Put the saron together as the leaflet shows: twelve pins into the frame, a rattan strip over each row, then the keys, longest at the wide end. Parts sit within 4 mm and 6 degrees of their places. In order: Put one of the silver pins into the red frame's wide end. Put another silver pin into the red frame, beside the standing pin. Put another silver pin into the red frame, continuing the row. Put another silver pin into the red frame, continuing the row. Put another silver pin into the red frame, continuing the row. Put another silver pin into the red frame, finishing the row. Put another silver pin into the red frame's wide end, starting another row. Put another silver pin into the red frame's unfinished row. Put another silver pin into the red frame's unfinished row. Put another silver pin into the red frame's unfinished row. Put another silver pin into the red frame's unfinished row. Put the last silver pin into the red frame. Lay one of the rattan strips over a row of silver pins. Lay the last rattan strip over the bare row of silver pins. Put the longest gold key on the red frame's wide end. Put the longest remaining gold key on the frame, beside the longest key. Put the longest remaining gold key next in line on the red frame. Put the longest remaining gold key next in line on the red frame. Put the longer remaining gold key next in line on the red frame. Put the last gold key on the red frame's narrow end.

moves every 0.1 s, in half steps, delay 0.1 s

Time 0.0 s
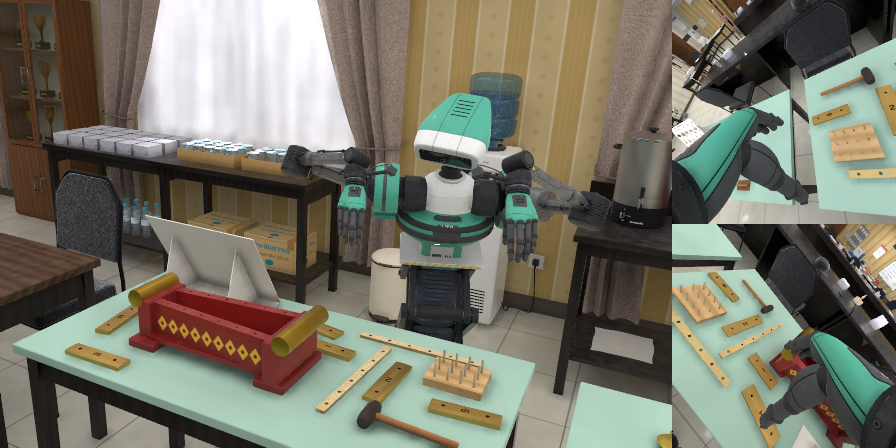C517 R519636665499600500489500401096t515488623i521606624m504606625r487607622l472604602e473606757 L612624614500600499510501599096t515512623i521394624m504394625r487393622l472396602e684615671

hold
Rm500498500
Ri498500500m500481499r500489501l500498501
Ri496500500m500456485r500458494l502476507
Ri495500500m502445462r502436467l506446496
Rm502458456r503449447l507439468
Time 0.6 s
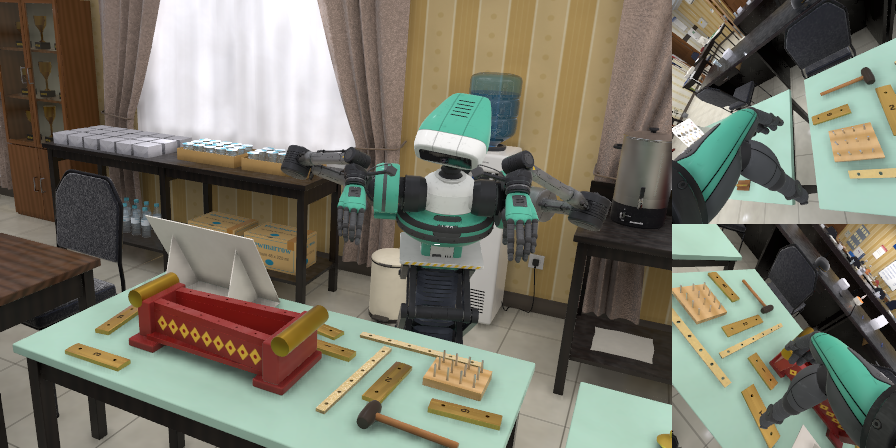C517 R519636665499600500489500401086t515488623i518605624m504573618r487578620l473590608e473606757 L612624614500600499510501599096t515512623i521394624m504394625r487393622l472396602e684615671

Ri498500500m502482468r502476456l505461455
Rl501489465
Rm500499494l500501483
Rm500500496r500500498
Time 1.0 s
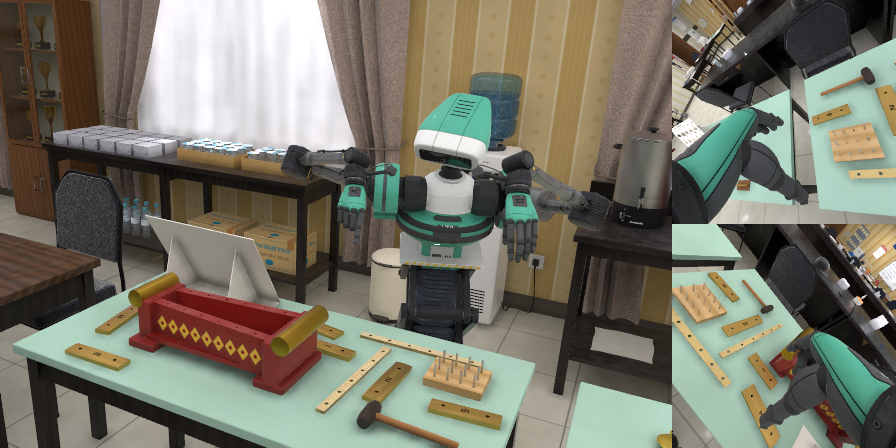C517 R519636665499600500489500401072t515488623i516605624m506544578r490539570l478539564e473606757 L612624614500600499510501599096t515512623i521394624m504394625r487393622l472396602e684615671

R497504499500498500500r500501496 L510504506500502500500
R496514495500492500500l501500499 L523510515500504500500
R491526491500486500500r500500498 L544522527500506500500
R488538488500480500500r500500499 L563532538500508500500
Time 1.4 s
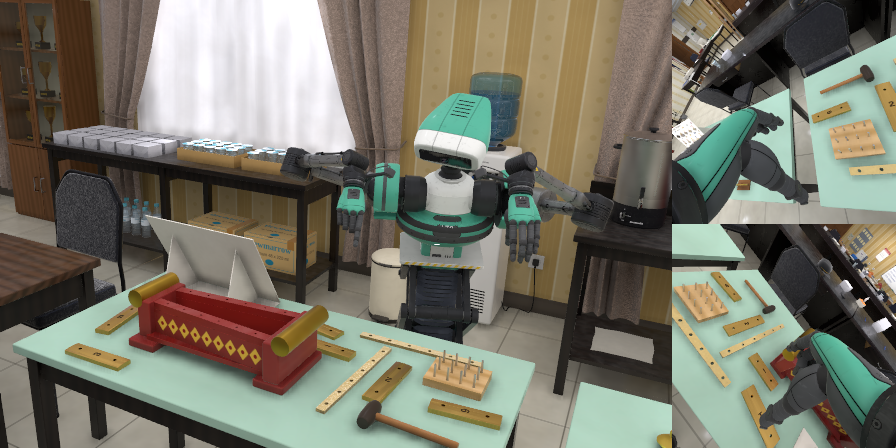C517 R518638664500600500493500400072t515488623i516605624m506544575r490540567l479539560e472607757 L615626616500600499512501599096t515512623i521394624m504394625r488393622l472396602e687616672

R485544487500478500500 L576538547500510500500
R483546488499478498500 L583540551502512499500
R486538489499480498500 L583542553503512501500
R489528492498486501500 L583544553503512501500
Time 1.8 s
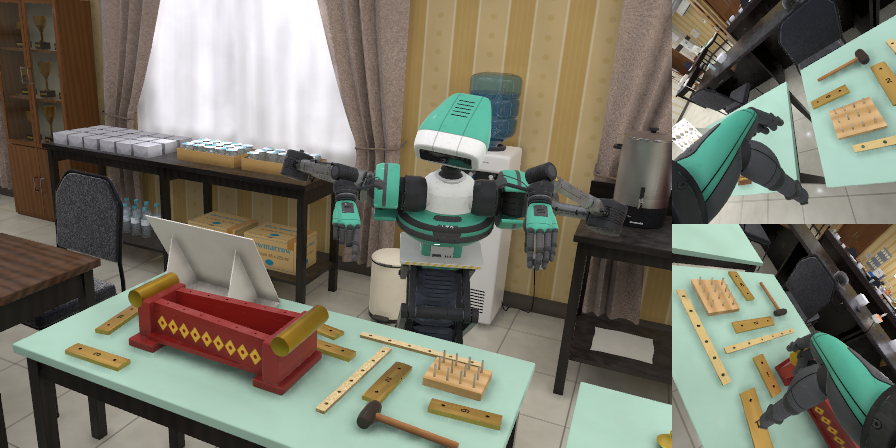C517 R515647662500600500509500400072t515488623i516605624m506544575r490540566l479539560e472609760 L632634626500600499520501598096t515512623i521394624m504394625r487393622l472396602e703623684

R494516496498492501500 L585544552502512499500
L585542552502512499500
L583540551502512499500
L577538549502512499500
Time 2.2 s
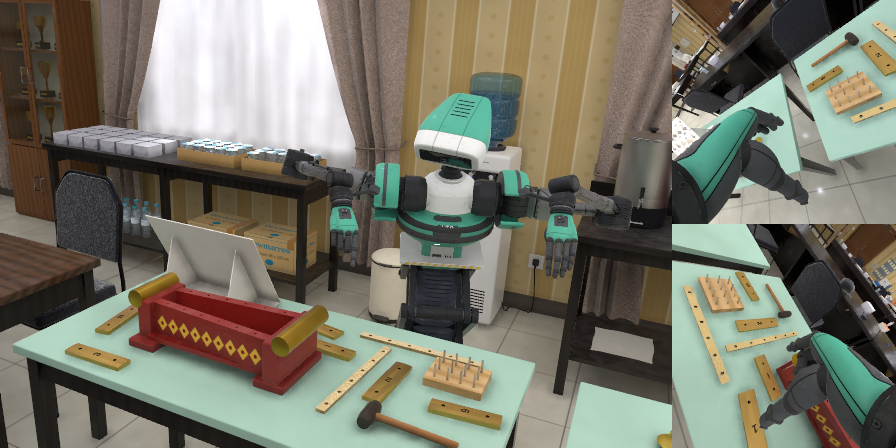C517 R513650661500600500515500401072t515488623i516605624m506544575r490540566l479539560e472609761 L650644637500600499529501596096t515512623i521394624m504394625r487393622l472396602e719626706

L564532540501510502500
L545524529501506502500
L526514516
hold
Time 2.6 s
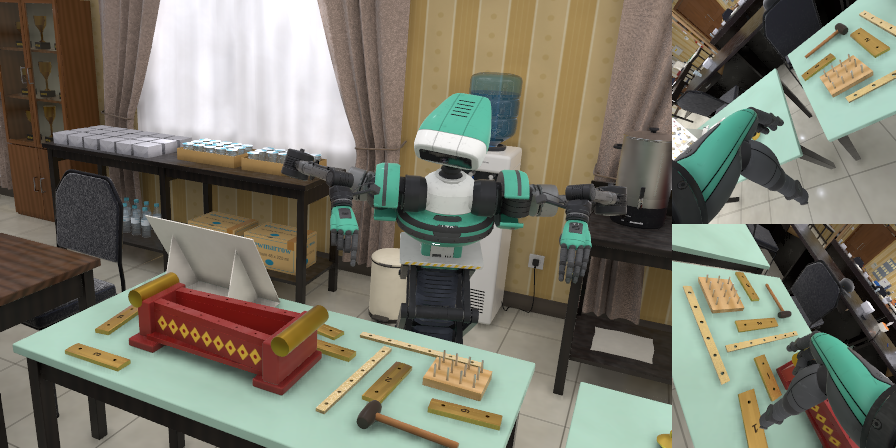C517 R513650661500600499514499401072t515488623i516605624m506544575r490540566l479539560e472609761 L662650645500600500534500594096t515512623i521394624m504394625r487393622l472396602e725622728

hold
hold
hold
R500496500 L503496501
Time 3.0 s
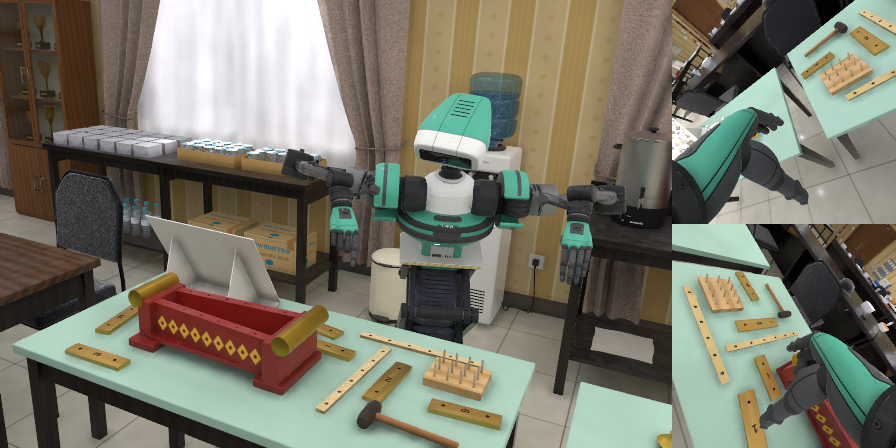C517 R513650661500600500514500401072t515488623i516605624m506544575r490540566l479539560e472609761 L662650645500600500534500594096t515512623i521394624m504394625r487393622l472396602e725622730

R501484502e496496497 L501484502e499486503
R501468502e496482500 L501466502e501464506
R499450503e496472500 L500452504497500499500e501450506
R500448504e494474496 L500450504e501454502
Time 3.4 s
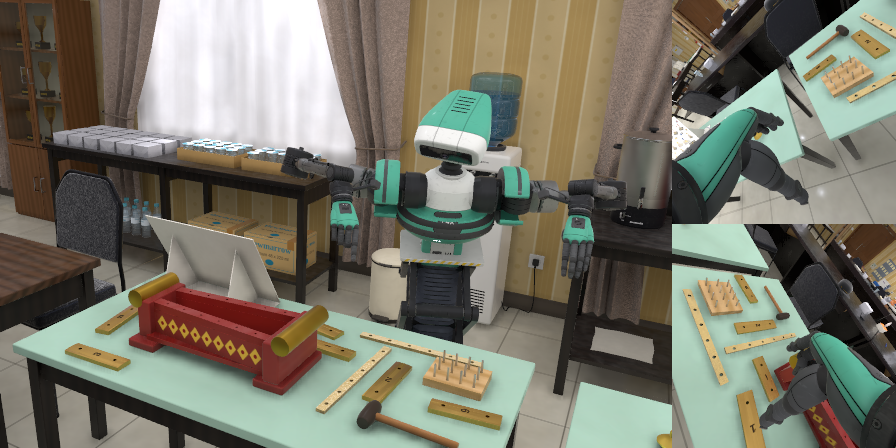C517 R513645661500600500514500401072t515488623i516605624m506544575r490540566l479539560e472607761 L663645645500600500534500594096t515512623i521394624m504394625r487393622l472396602e725618731

R500452500e493476495 L500452500e500454500
R501460497e495476494 L499460498e499456498
R499468498e495482494 L499468498e499462498
R499472498e496480495 L501474497502500499500e500462500
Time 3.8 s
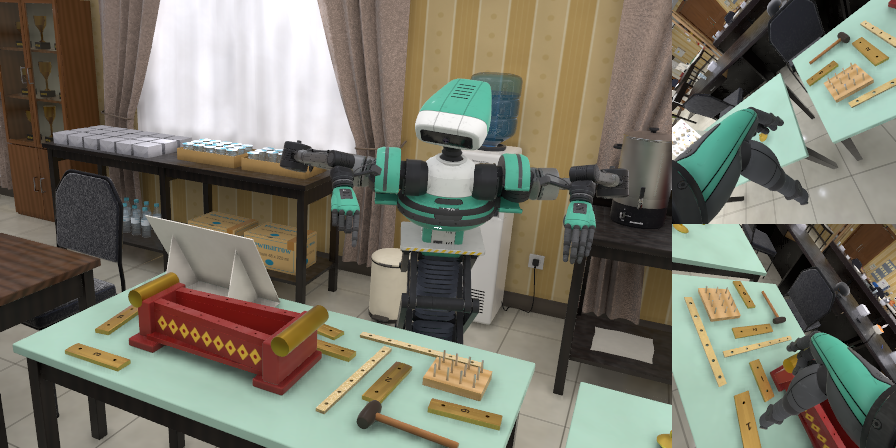C517 R514635661500600500514500401072t515488623i516605624m506544575r490540566l479539560e471602760 L662635645500600499534501594096t515512623i521394624m504394625r487393622l472396602e725608731

R501484497e498482496 L501486497e500468500
hold
R500504500
L499500498
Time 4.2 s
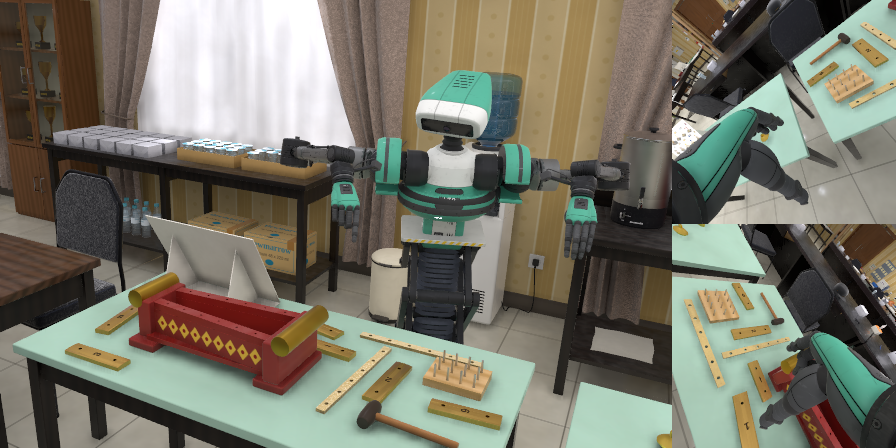C517 R513633661500600500514500401072t515488623i516605624m506544575r490540566l479539560e470598759 L663633645500600500534500594096t515512623i521394624m504394625r487393622l472396602e725602731

hold
hold
B502501499
R500498500 B507502497
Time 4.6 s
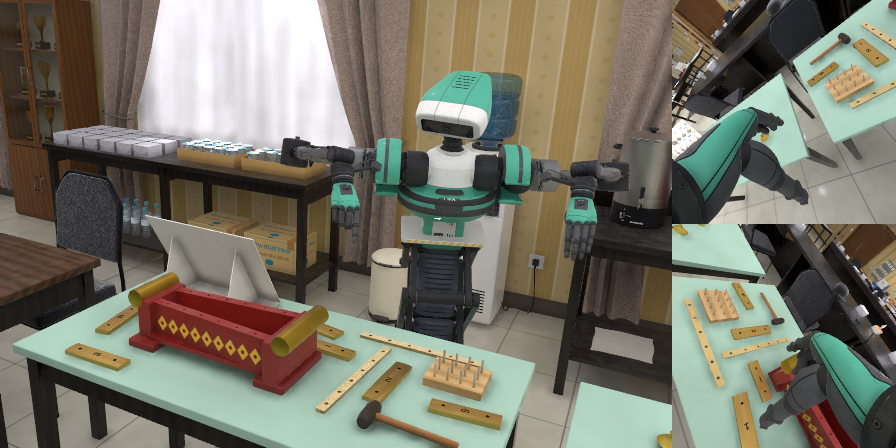C517 R513633661500600500514500401072t515488623i516605624m506544575r490540566l479539560e470598759 L663633645500600500534500594096t515512623i521394624m504394625r487393622l472396602e725603731

B515504495
B523505493
B529507491
B534508489
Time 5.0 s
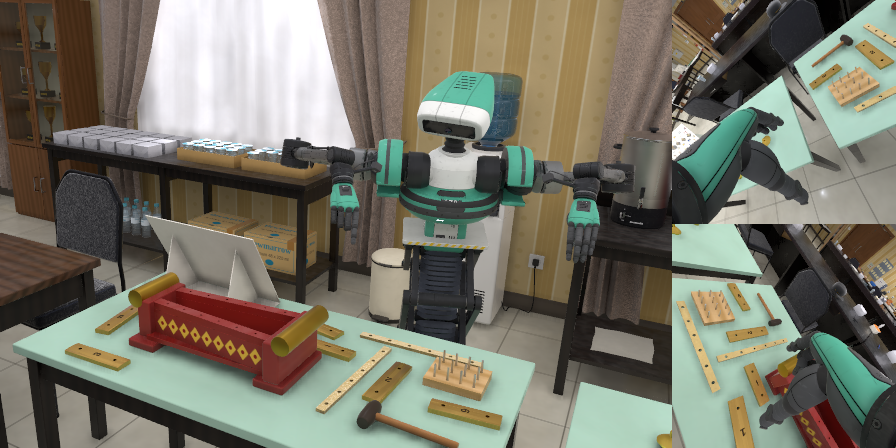C517 R513633655500600499513499401072t515488623i516605624m506544575r490540566l479539560e471599755 L662633636500600499536500593096t515512623i521394624m504394625r487393622l472396602e726603723

B538510487
B540510487
B541510487
B540510487
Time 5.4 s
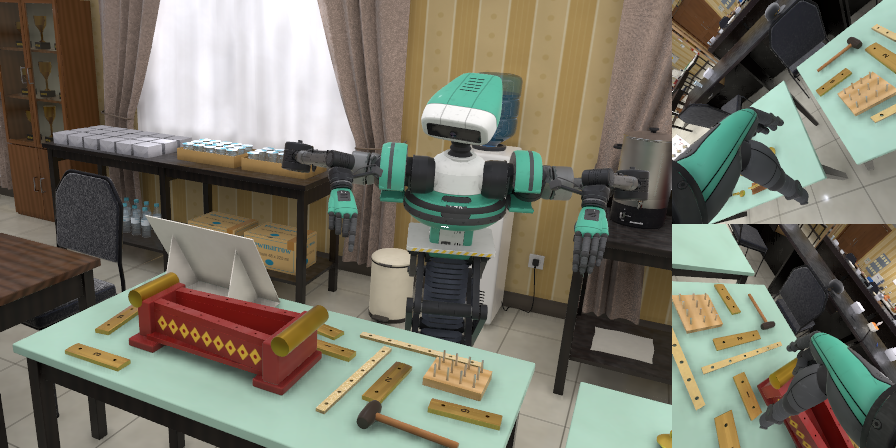C517 R511633641500600500509500400072t515488623i516605624m506544575r490540566l479539560e473599743 L659633617500600500539500592096t515512623i521394624m504394625r487393622l472396602e726603702

B538509487
B534508488
B529507490
B523506493
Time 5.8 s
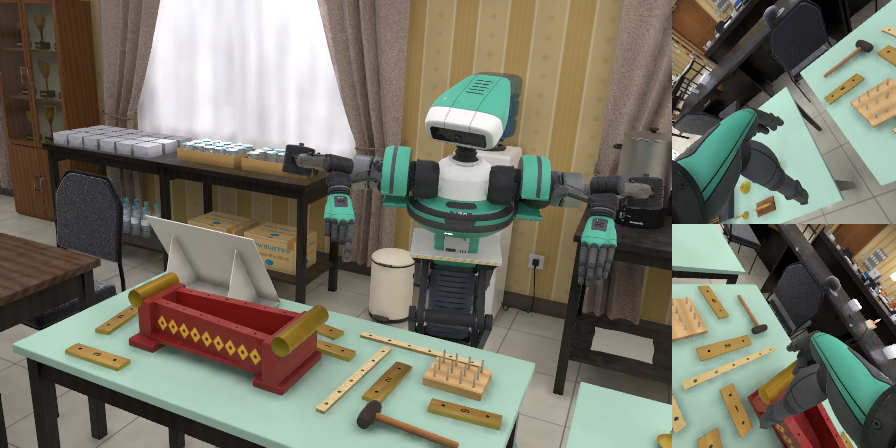C517 R509633628500600500505500400072t515488623i516605624m506544575r490540566l479539560e475599731 L656633599500600500543500590096t515512623i521394624m504394625r487393622l472396602e726603681

B516504495
B508502497
hold
hold
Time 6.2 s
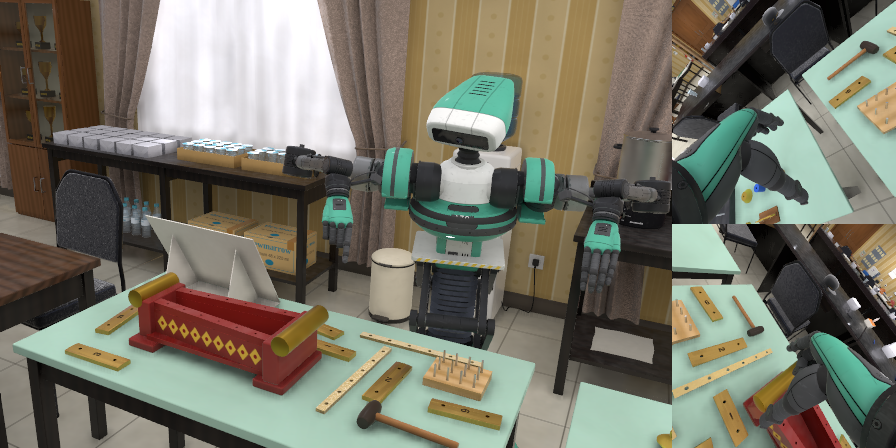C517 R508633623500600500504500400072t515488623i516605624m506544575r490540566l479539560e475599726 L655633592500600500544500590096t515512623i521394624m504394625r487393622l472396602e726603672

hold
hold
hold
hold
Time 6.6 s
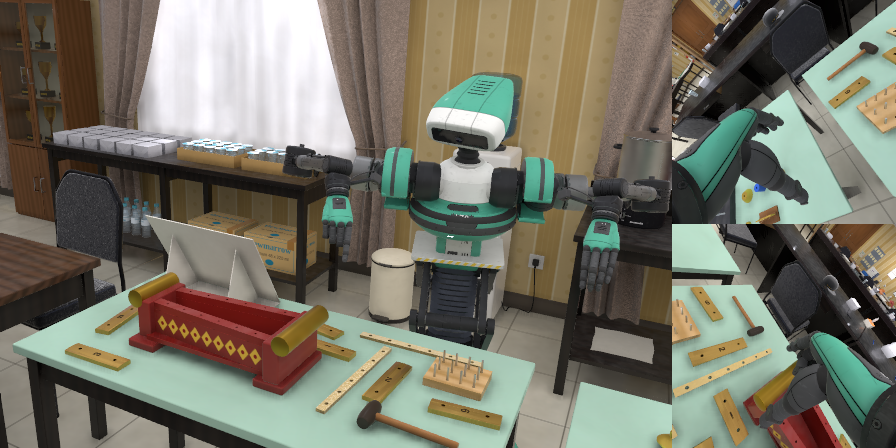C517 R508633624500600500504500400072t515488623i516605624m506544575r490540566l479539560e475599726 L655633593500600500544500590096t515512623i521394624m504394625r487393622l472396602e726603672

hold
R514510496t500501500i500499500
R530526488t500506502i500494502
R547546477t500511501i500489501
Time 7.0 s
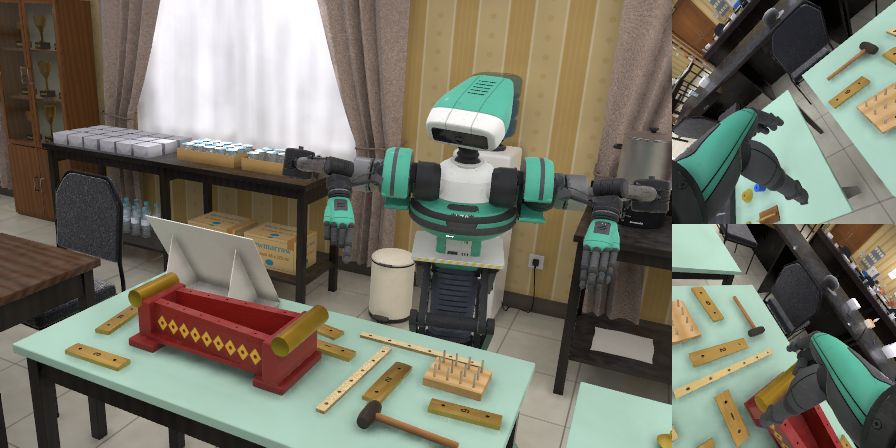C517 R510635623500600500504500400071t515489623i516604624m506544575r490540566l479539560e475600725 L655633593500600500544500590096t515512623i521394624m504394625r487393622l472396602e726603672

R562558471497500499500t500514500i500485498
R571566467t500512498i500488496
R576568466t500509493i500490489
R577568465497500499500t500510487i500489484
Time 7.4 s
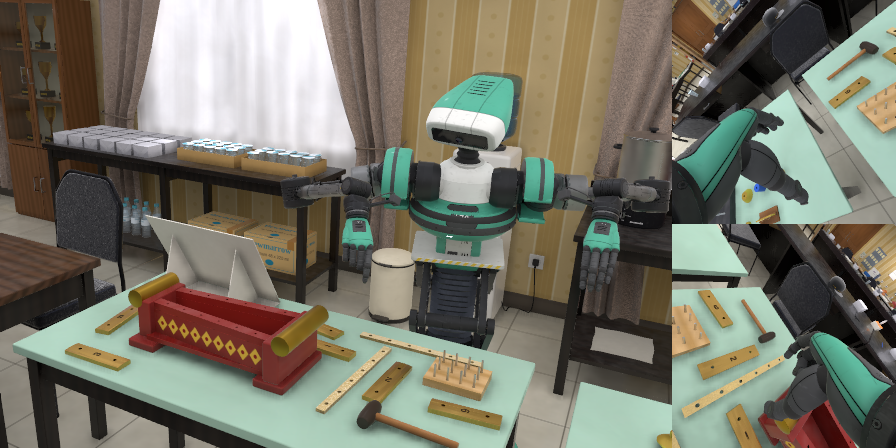C517 R523648617500600499504499400047t515504623i516588622m506544575r490540566l479539560e475619712 L655633593500600500544500590096t515512623i521394624m504394625r487393622l472396602e726603672

R577568465496500500500t501510485i501489487
R577570468t501510488i501490493
R577570468t501512494i501490499
R576570466497498499500t501510498i502488500
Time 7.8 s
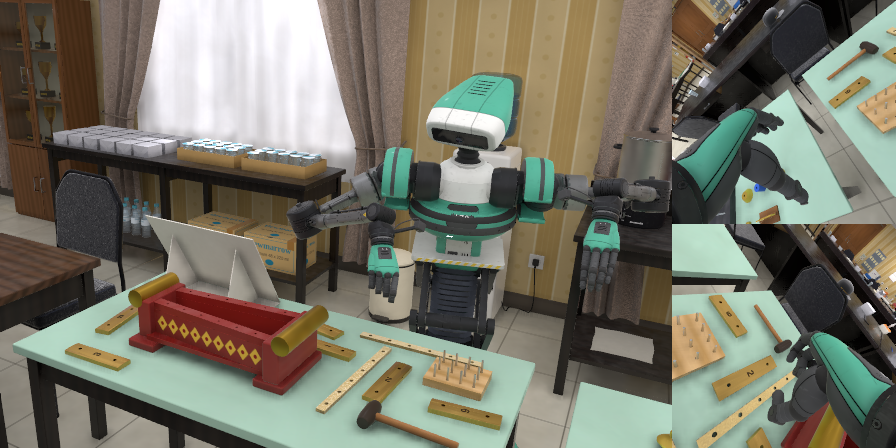C517 R540663610500600498504498400027t517517607i516573608m506544575r490540566l479539560e482637698 L655633593500600500544500590096t515512623i521394624m504394625r487393622l472396602e726603672

R575570465t501511500i501495500
R576570466497500499500i501495500
R576570466t500505500i500497500
R570568468497500499500t500499499i500498499
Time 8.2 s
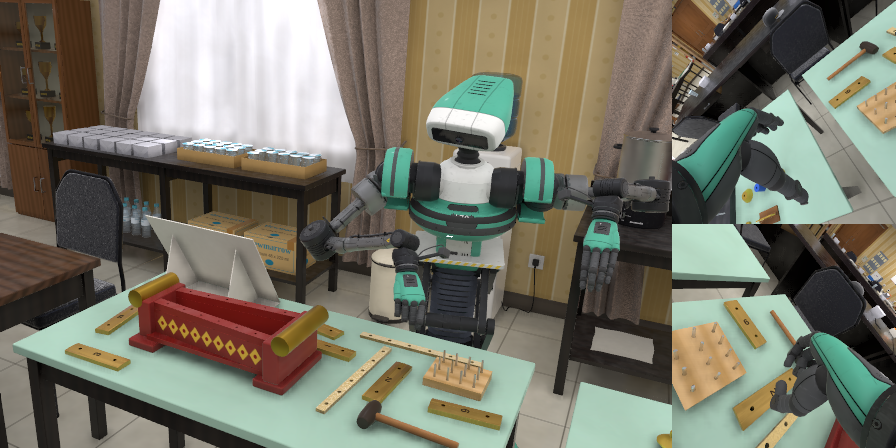C517 R556679602500600497505497400010t517529607i518565608m506544575r490540566l479539560e494649687 L655633593500600500544500590096t515512623i521394624m504394625r487393622l472396602e726603672

R558562473t500502497i501491496m500500498r500500498l500500498
R539552483497500499500t500500499i500499500m500499500r500500499l500500499e528518487
R517542494t500503499i500497499m500500499
R503524498t500501502i499504502m500500501r500500501l500500501
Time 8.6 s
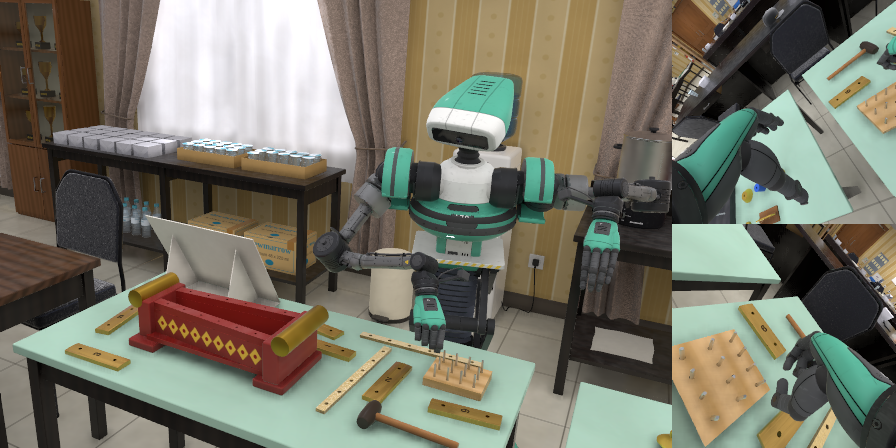C517 R567691597500600496505496400006t517530605i518560607m506543574r490540565l479539559e504656682 L655633593500600500544500590096t515512623i521394624m504394625r487393622l472396602e726603672

Rt500501501
hold
hold
hold
hold
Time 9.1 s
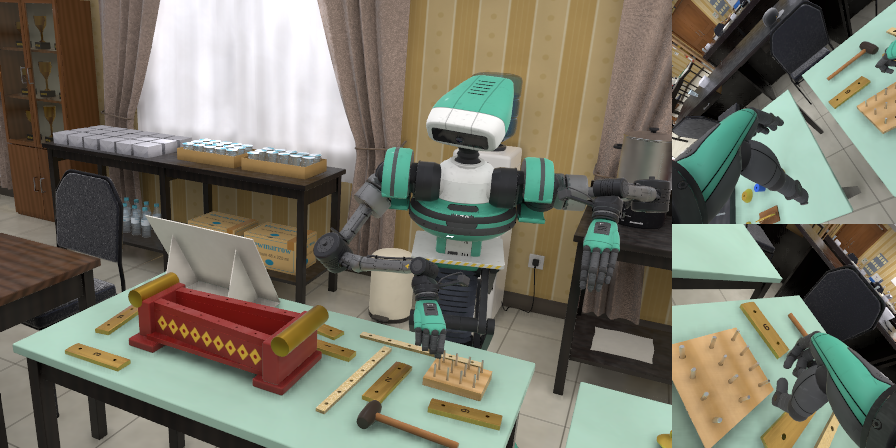C517 R567693597500600496505496400007t517532606i518563608m506543574r490540566l478539560e504657682 L655633593500600500544500590096t515512623i521394624m504394625r487393622l472396602e726603672

hold
R501512502
R502524503
R503532505
R502534503
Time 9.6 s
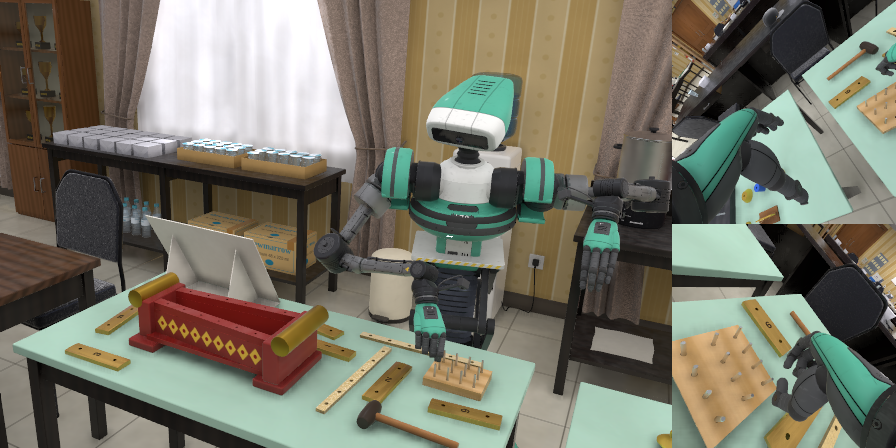C517 R567696598500600496505496400007t517532606i518563608m506543574r490540566l478539560e504658683 L655633593500600500544500590096t515512623i521394624m504394625r487393622l472396602e726603672

R502534503
R501528502
R500526500
R500522500
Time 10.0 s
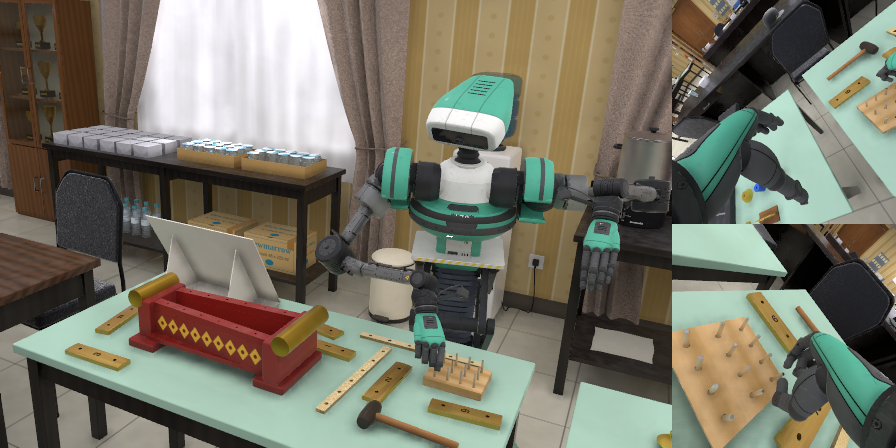C517 R568703598500600496505496400007t517532606i518563608m506543574r490540566l478539560e505659685 L655633593500600500544500590096t515512623i521394624m504394625r487393622l472396602e726603672

R500512500
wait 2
Rt500503500i500497500
Rt500505500i501495500
Ri501495500
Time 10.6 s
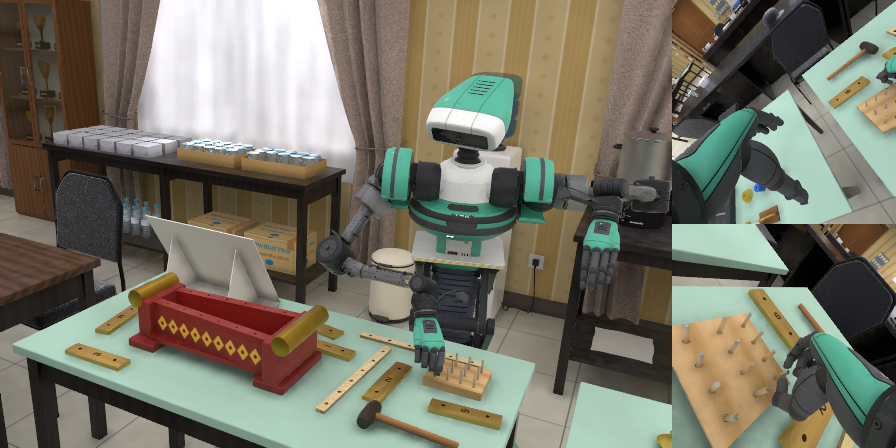C517 R568706598500600496505496400006t517532606i518562608m506543574r490540566l478539560e506660685 L655633593500600500544500590096t515512623i521394624m504394625r487393622l472396602e726603672

Ri501495500
Ri500495500
Rt500501500i500495500
Rt500501500i500495500
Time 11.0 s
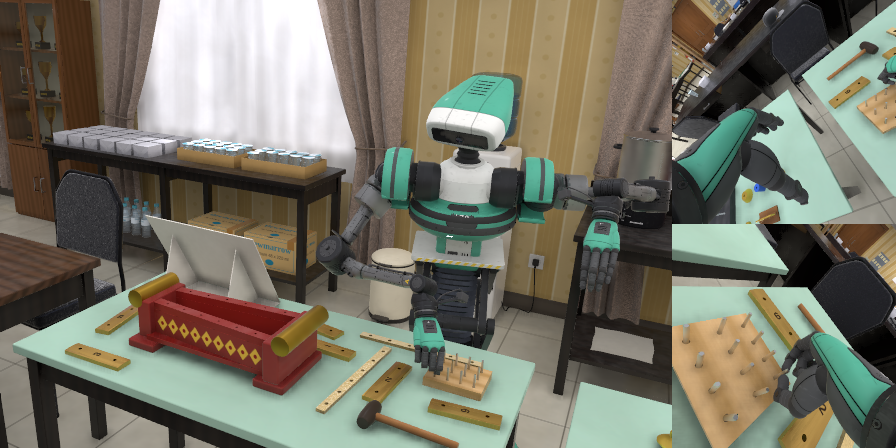C517 R568706598500600496505496400000t517537606i519556608m506543574r490540566l478539560e506660685 L655633593500600500544500590096t515512623i521394624m504394625r487393622l472396602e726603672

Rt500499499i500499499
Rt501501498i501498497m500500497r500500497l500500498
Rt501502498l501500497
Rt501504499i501496499m500500497r500500497
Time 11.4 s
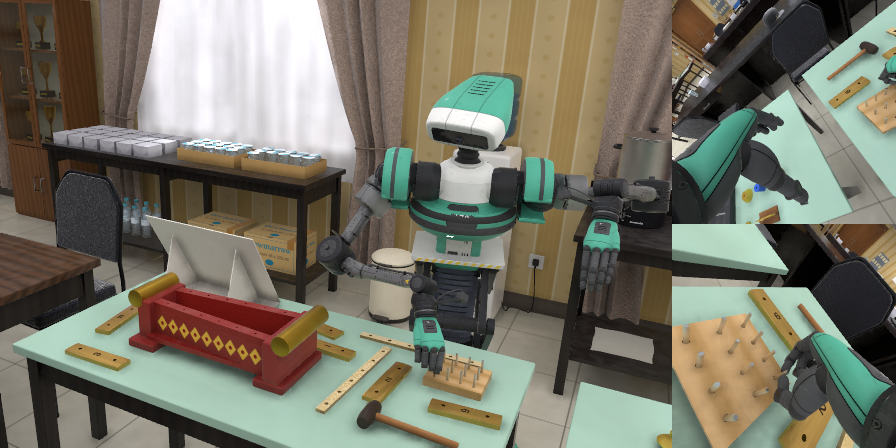C517 R568706598500600496505496400000t517536606i519554608m506543573r490540566l478539559e506660685 L655633593500600500544500590096t515512623i521394624m504394625r487393622l472396602e726603672

Rt500504499m500500497r500500497l501501498
Rm500500497r500500497l500500498
Rm500500497l500500498
Rm500500497r500501497l500500498
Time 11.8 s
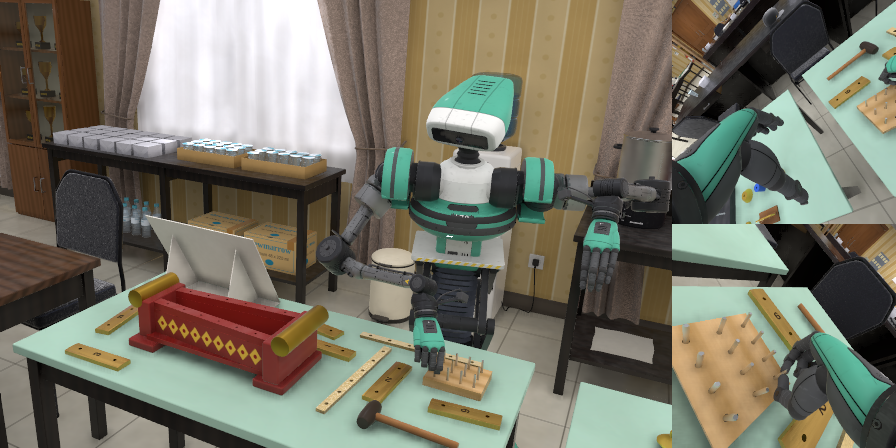C517 R568706598500600496505496400000t518537606i519553608m506544569r490540562l479540556e506660685 L655633593500600500544500590096t515512623i521394624m504394625r487393622l472396602e726603672

Rt500503499r500501498
Rt500501500i500499500m500500501r500500501l501500500
Rt500499500i500501500l500500501
Rt500499500
Rt500498500i500502500l500500501
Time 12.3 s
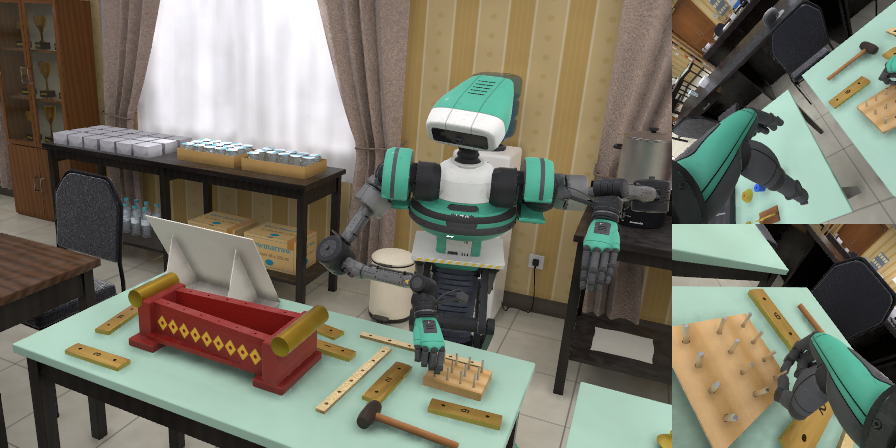C517 R568706598500600496505496400000t517536606i519554609m506543568r490540561l479540555e506660685 L655633593500600500544500590096t515512623i521394624m504394625r487393622l472396602e726603672

Rt500497500i500503500
Rt500495501i499504500
Rt500497500i499506500m500500502r500500501l500500501
Rt501500500m500500504r500500502l500500502
Rt500501499i499502499m500500504
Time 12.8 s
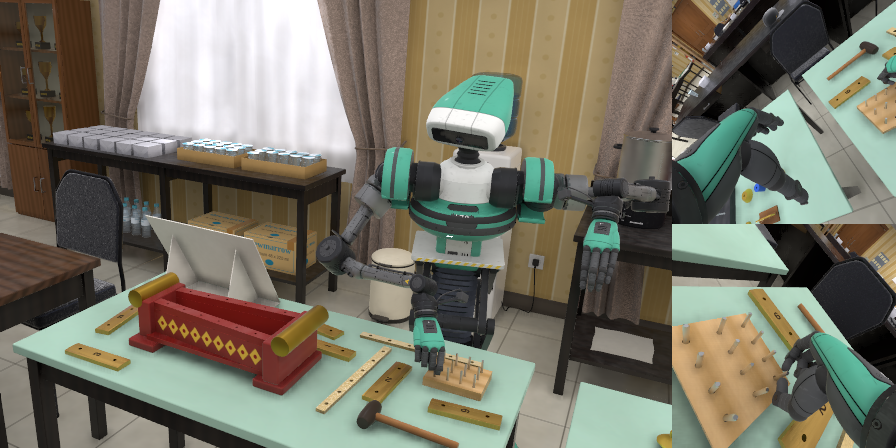C517 R568706598500600496505496400005t517531607i519559608m506543569r490540562l478540556e506660685 L655633593500600500544500590096t515512623i521394624m504394625r487393622l472396602e726603672

Rt500501500m500500503r500500502l500500502
Rm500500502r500500502
R503500501t500502500i500497500m500500502r500500503l501499502
Rt500505500i501495500
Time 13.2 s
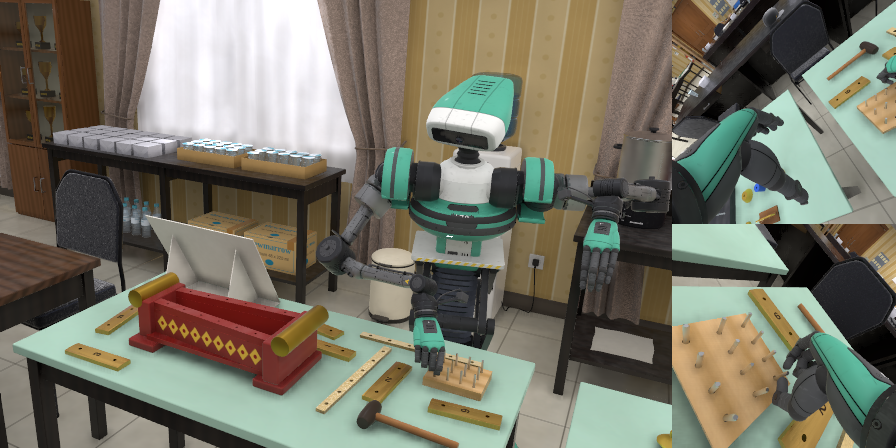C517 R568706598500600496505496400005t517533606i518561608m506543573r490540564l478540558e506660685 L655633593500600500544500590096t515512623i521394624m504394625r487393622l472396602e726603672

hold
Ri501495500
Ri500495500
Rt500497500i500499500
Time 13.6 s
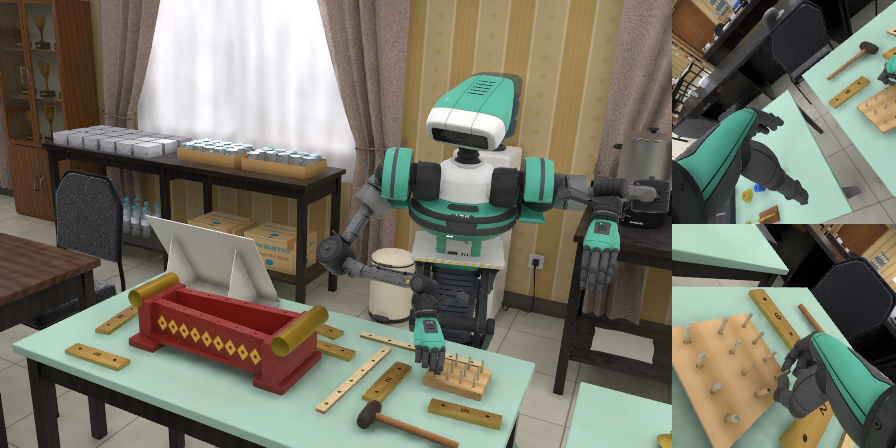C517 R568706598500600496505496400000t517537607i519556608m506543574r490540566l479539559e506660685 L655633593500600500544500590096t515512623i521394624m504394625r487393622l472396602e726603672

Rt500499498i500499498m500500499r500501499
Rt501502498i501498498m500500497r500500497l500500497
Rt501504498i501496498
Rm500500497r500500497l501500497
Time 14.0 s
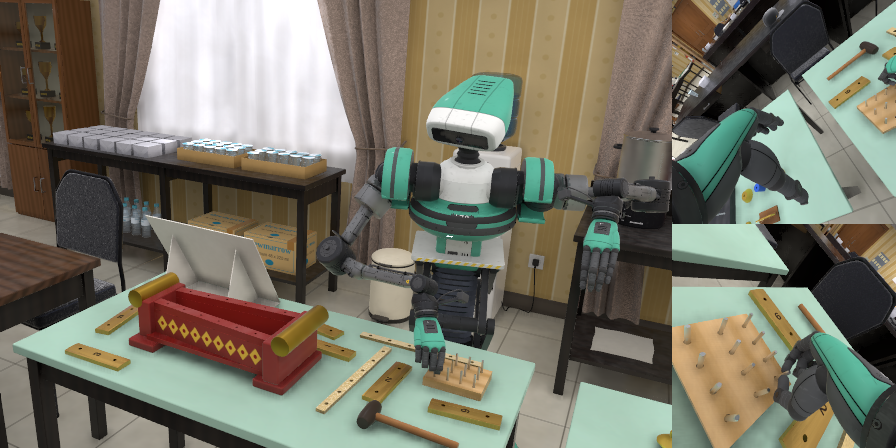C517 R568706598500600496505496400000t518536605i519554607m506543572r490540564l479539558e506660685 L655633593500600500544500590096t515512623i521394624m504394625r487393622l472396602e726603672

Rt500503499m500500497r500500497l501501497
Rm500500497r500500497
Rm500500497r500500497l500500498
R500496500i500497499m500500497l500501498
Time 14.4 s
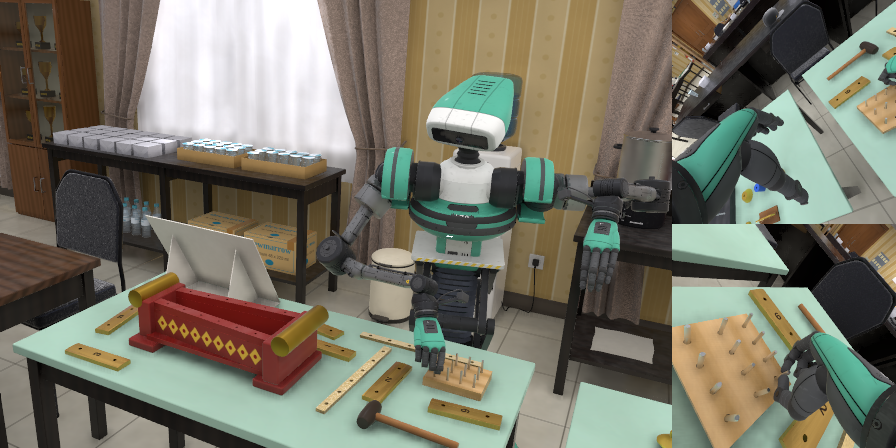C517 R568706598500600496505496400000t518536606i520553607m506543569r490540561l479540555e506660685 L655633593500600500544500590096t515512623i521394624m504394625r487393622l472396602e726603672

R500480500m500500497r500501498
R498462501
R496444500
R489436502t501504499m500501499r499501499l500501499
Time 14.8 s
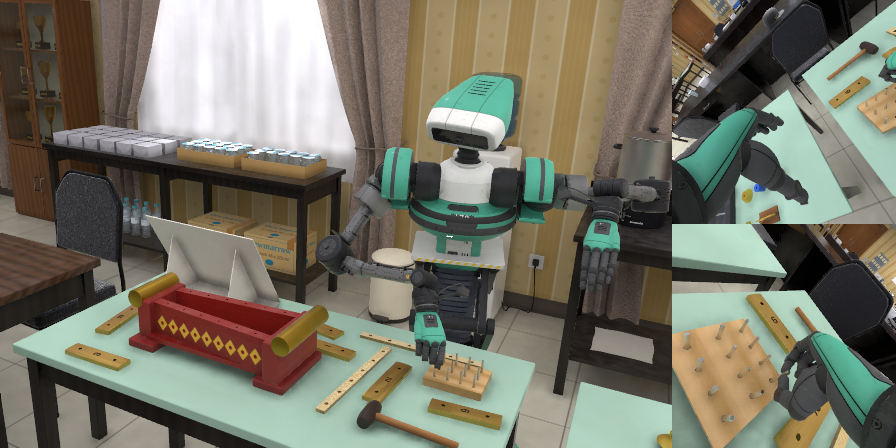C517 R568700598500600496505496400000t518536606i519553607m506543566r491541559l479541553e506660685 L655633593500600500544500590096t515512623i521394624m504394625r487393622l472396602e726603672

R472436501e472474494
R452440499
R428446498
R409450498500498500500
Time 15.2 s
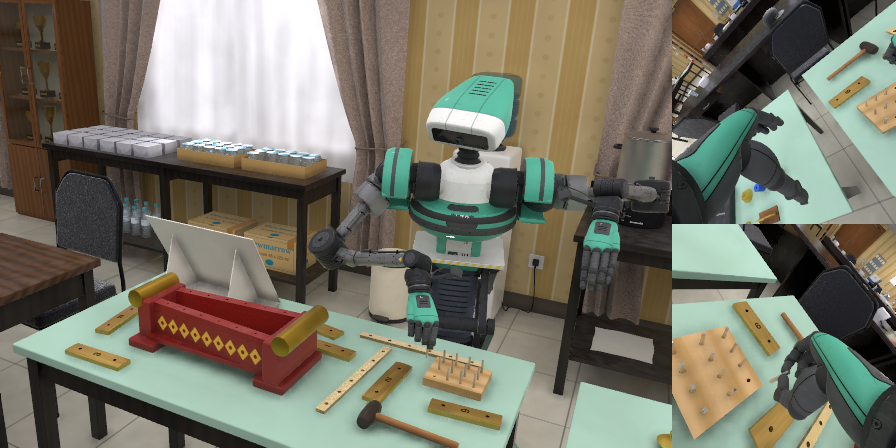C517 R560687598500600495505495400000t518537606i519553608m506544565r490541558l479542552e500655684 L655633593500600500544500590096t515512623i521394624m504394625r487393622l472396602e726603672

R402450498
R400450499
R402450498
R401450496
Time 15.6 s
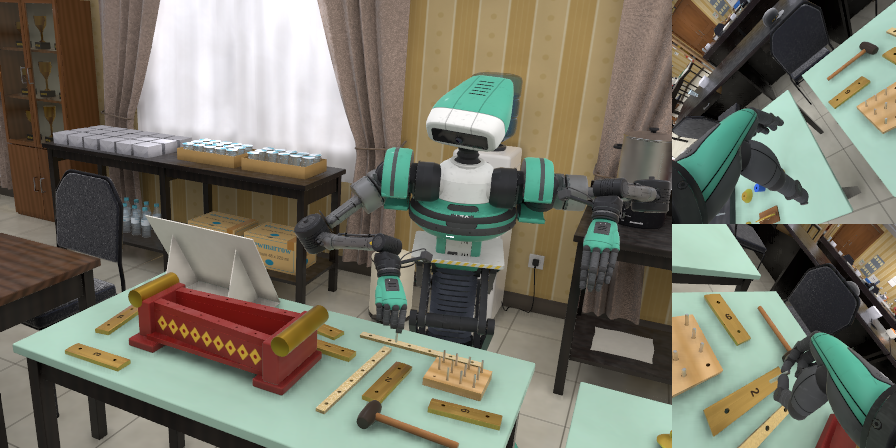C517 R539676598501600495506495400000t518537606i519553608m506544565r490541558l479542552e489645691 L655633593500600500544500590096t515512623i521394624m504394625r487393622l472396602e726603672

R399452497e462444533
R397454498
R395460498501500502500
R394468496
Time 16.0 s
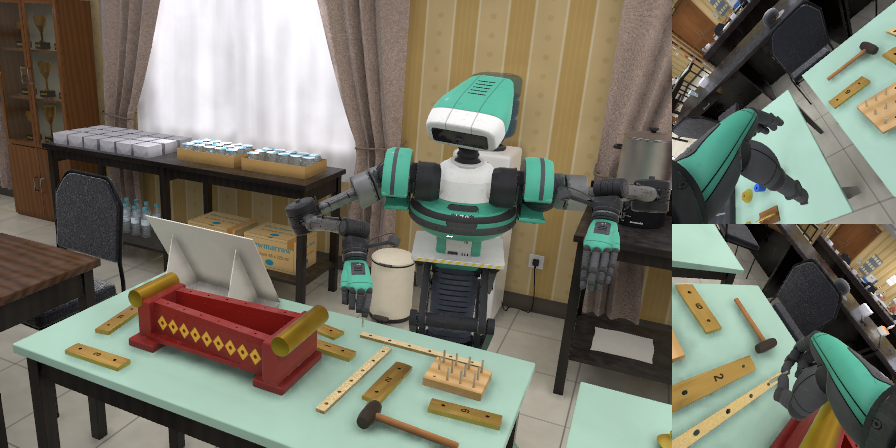C517 R518666597501600495506495400000t518537606i519553608m506544565r490541558l479542552e481634699 L655633593500600500544500590096t515512623i521394624m504394625r487393622l472396602e726603672

R391476496
R389484497
R389492497500498500500
R387498498
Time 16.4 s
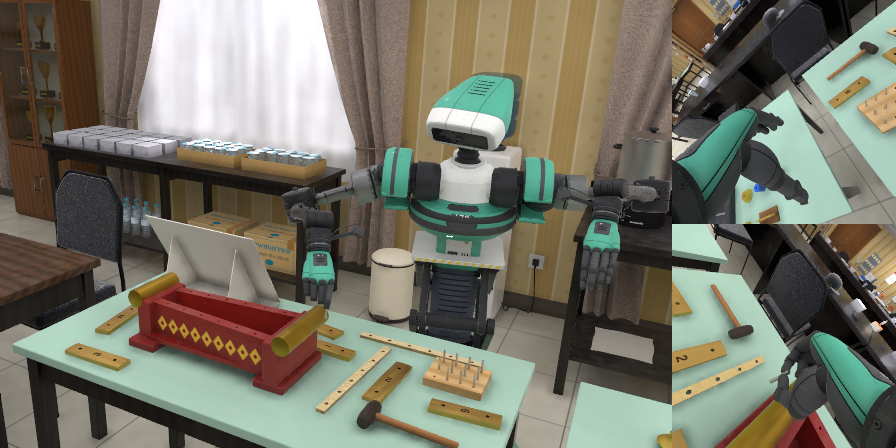C517 R494661597500600495506495400000t518537606i519553608m506544565r490541558l479542552e477627704 L655633593500600500544500590096t515512623i521394624m504394625r487393622l472396602e726603672

R387500498
R389500497
R391500496
R394500496
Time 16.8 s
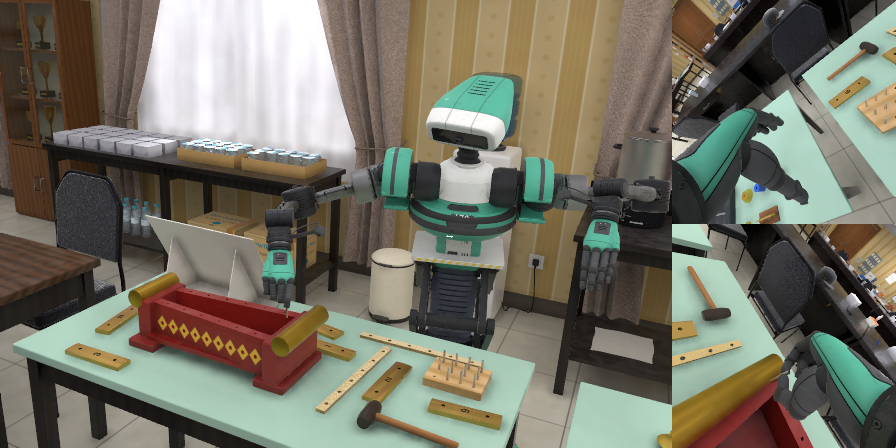C517 R470661596501600495507495400000t518537606i519553608m506544565r490541558l479542552e477626705 L655633593500600500544500590096t515512623i521394624m504394625r487393622l472396602e726603672

R411508497
R431516499499500503500
R460526500
R483530499
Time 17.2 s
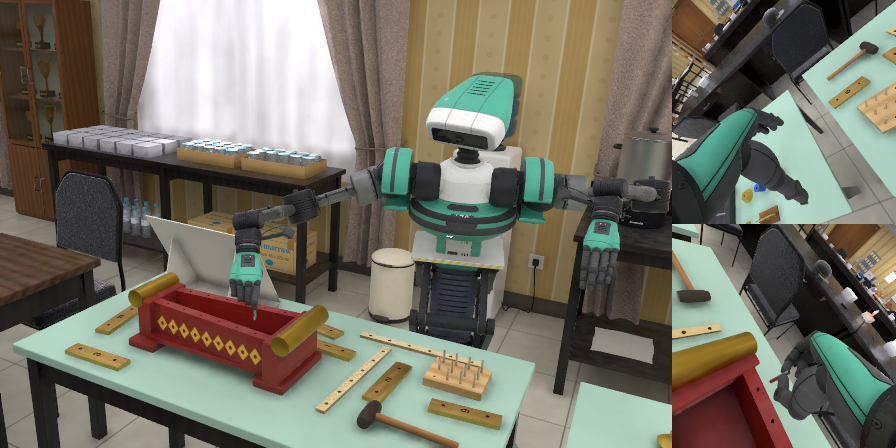C517 R453664596501600495507495400000t518537606i519553608m506544565r490541558l479542552e478627699 L655633593500600500544500590096t515512623i521394624m504394625r487393622l472396602e726603672

R497522499
R500508500
hold
hold
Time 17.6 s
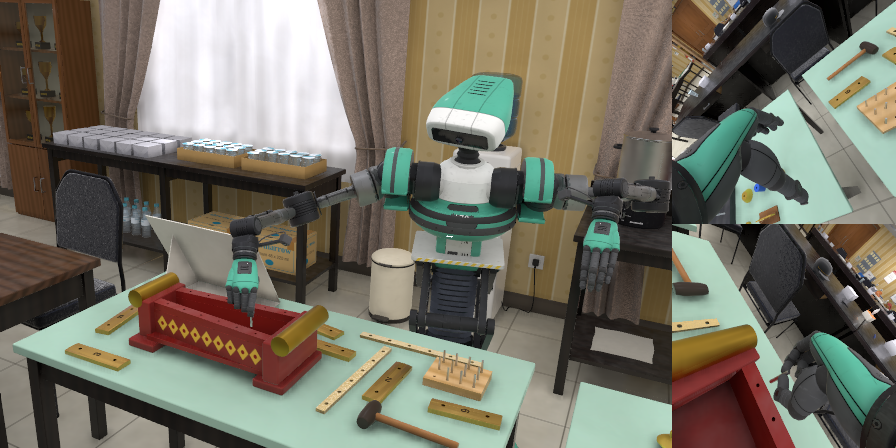C517 R452667596500600495507495400000t518537606i519553608m506544565r490541558l479542552e479629699 L655633593500600500544500590096t515512623i521394624m504394625r487393622l472396602e726603672

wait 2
R501502502
R505504504499500498500t500503499i501496498r500501499
R506506506497500499500
R506508506497500499500
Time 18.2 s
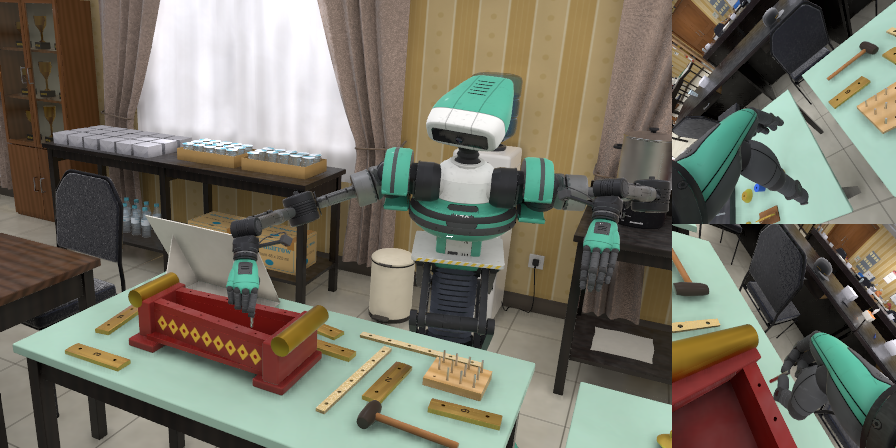C517 R452668596501600495507495400000t518537606i519553608m506544565r490542557l479542552e479629699 L655633593500600500544500590096t515512623i521394624m504394625r487393622l472396602e726603672

R506508506
R506508506
R506508506497500499500
R503508505
